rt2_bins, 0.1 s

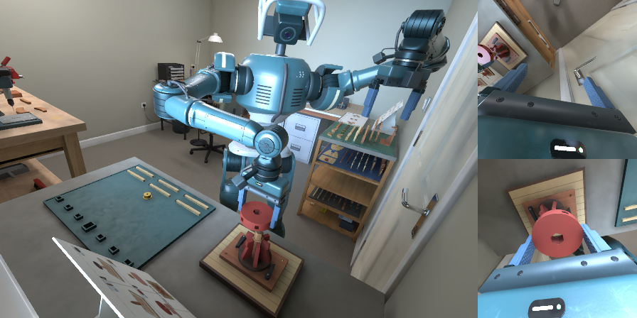R 509 -124 188, -1 -1 -100, -65 -76 1, 86. L 399 220 447, 0 0 -100, 0 100 0, 110. Base. Camera 943 -261 575, -88 15 -46, 11 99 10

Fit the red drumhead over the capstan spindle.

0 129 130 121 128 128 128 78 128 128 128 128 128 128 0 128 128 128
